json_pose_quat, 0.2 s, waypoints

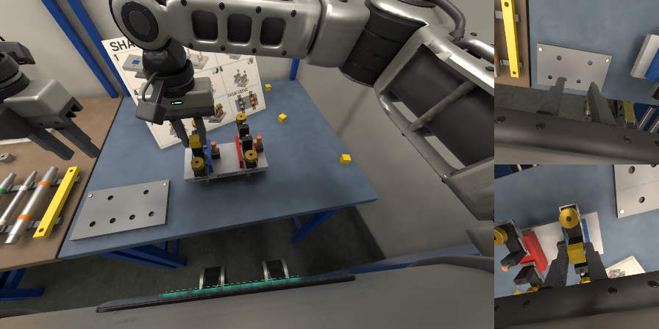R 380 81 160, -1 0 -100, -7 100 0, 26. L 344 284 187, 0 0 -100, 2 -100 0, 36. Base. Head -6 54. Camera 112 -7 426, 58 -6 -81, -10 -100 0
{"right": {"position": [0.380, 0.081, 0.160], "rotation": [0.004, 0.034, -0.999, 0.001], "gripper": 0.026}, "left": {"position": [0.344, 0.284, 0.187], "rotation": [0.001, 1.000, 0.009, 0.001], "gripper": 0.036}, "base": [0.000, 0.000, 0.000], "head": [-0.100, 0.949]}

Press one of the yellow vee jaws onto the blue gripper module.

{"right": {"position": [0.380, 0.081, 0.162], "gripper": 0.032}, "head": [-0.100, 0.946]}
